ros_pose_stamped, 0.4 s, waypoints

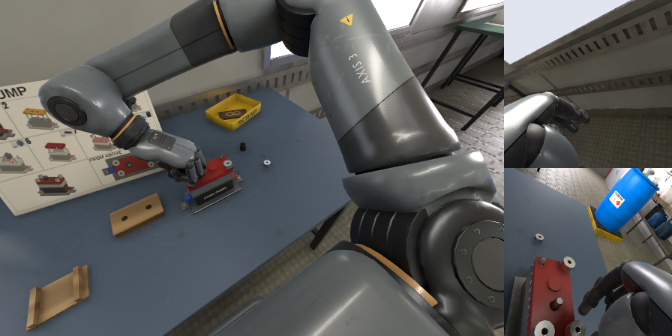R 426 -59 951, 0 2 -100, -53 -85 -1, 16, tips 17 24 123, 25 69 125, 6 44 75, -13 40 67. L 313 567 1011, 0 1 -100, -70 -71 -1, 96, tips 17 13 122, 29 -106 123, 6 -107 125, -18 -107 121. Base. Camera 118 -41 1285, 57 -35 -74, -52 -85 0
right_pose: {position: {x: 0.4262, y: -0.0593, z: 0.9507}, orientation: {x: -0.961, y: 0.278, z: 0.004, w: 0.007}}
right_gripper: {position: 0.0160}
right_thumb: {thumb_x: 0.0168, thumb_y: 0.0236, thumb_z: 0.1235}
right_index: {index_x: 0.0255, index_y: 0.0685, index_z: 0.1250}
right_middle: {middle_x: 0.0056, middle_y: 0.0436, middle_z: 0.0751}
right_ring: {ring_x: -0.0131, ring_y: 0.0404, ring_z: 0.0666}
left_pose: {position: {x: 0.3130, y: 0.5665, z: 1.0107}, orientation: {x: -0.926, y: 0.379, z: 0.001, w: 0.005}}
left_gripper: {position: 0.0960}
left_thumb: {thumb_x: 0.0169, thumb_y: 0.0127, thumb_z: 0.1220}
left_index: {index_x: 0.0291, index_y: -0.1060, index_z: 0.1235}
left_middle: {middle_x: 0.0056, middle_y: -0.1069, middle_z: 0.1246}
left_ring: {ring_x: -0.0180, ring_y: -0.1070, ring_z: 0.1210}
base: {forward: 0.0000, left: 0.0000, turn_left: 0.000}

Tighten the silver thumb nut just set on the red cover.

right_pose: {position: {x: 0.4272, y: -0.0639, z: 0.9508}, orientation: {x: -0.984, y: -0.180, z: -0.002, w: 0.002}}
right_gripper: {position: 0.0161}
right_thumb: {thumb_x: 0.0162, thumb_y: 0.0238, thumb_z: 0.1235}
right_index: {index_x: 0.0250, index_y: 0.0686, index_z: 0.1250}
right_middle: {middle_x: 0.0056, middle_y: 0.0433, middle_z: 0.0744}
right_ring: {ring_x: -0.0131, ring_y: 0.0406, ring_z: 0.0666}
left_pose: {position: {x: 0.3124, y: 0.5663, z: 1.0107}, orientation: {x: -0.925, y: 0.379, z: 0.001, w: 0.005}}
